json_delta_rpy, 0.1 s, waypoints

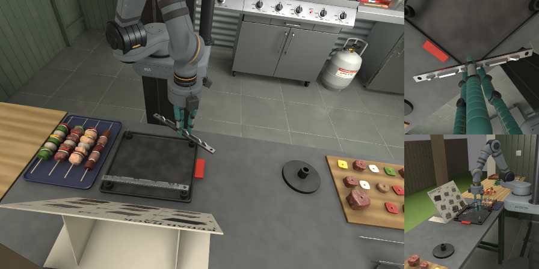R 377 155 918, 1 1 -100, -1 -100 -1, 25. Base. Camera 923 232 1499, -68 -1 -73, -12 99 9

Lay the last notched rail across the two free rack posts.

{"arm": {"position": {"x": -26.0, "y": -78.6, "z": -10.0}, "rotation": {"roll": -0.7, "pitch": 0.6, "yaw": 31.3}, "grip": 0.11}, "base": {"forward": 0.0, "left": 0.4, "turn_left": 0.0}}
